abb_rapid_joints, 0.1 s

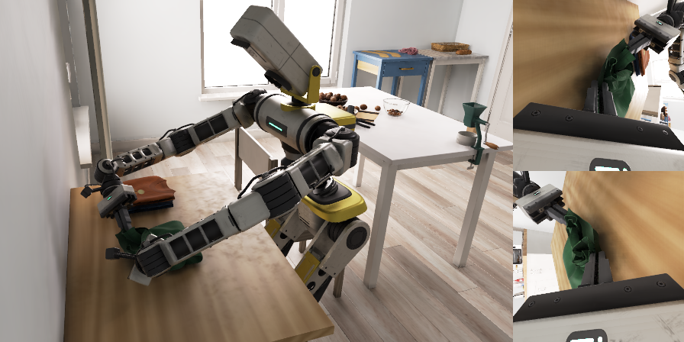R joints 59 24 -56 54 -69 74 -27, 552 -60 42, -7 83 -56, 61 -40 -68, 4. L joints 89 29 -125 57 -3 59 -53, 550 102 43, -4 -83 -56, -60 -43 68, 5. Torso joints 292. Base. Camera 743 1041 710, -44 -80 -41, -88 47 3
T_ROB_R: MoveAbsJ [58.7,23.6,-56.1,54.1,-69.1,74.5,-26.9], vmax, fine, tool0;
T_ROB_R: g_MoveTo 3.8;
T_ROB_L: MoveAbsJ [88.8,29.1,-125.4,56.8,-3.1,58.6,-52.5], vmax, fine, tool0;
T_ROB_L: g_MoveTo 5.3;
Set_torso [292.1];
Set_base [0.0,0.0,0.0];

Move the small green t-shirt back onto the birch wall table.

T_ROB_R: MoveAbsJ [58.6,24.2,-56.1,55.1,-68.9,74.7,-25.9], vmax, fine, tool0;
T_ROB_R: g_MoveTo 18.8;
T_ROB_L: MoveAbsJ [89.3,29.8,-125.5,58.0,-3.3,58.3,-52.3], vmax, fine, tool0;
T_ROB_L: g_MoveTo 20.3;
Set_base [-0.2,0.0,0.0];
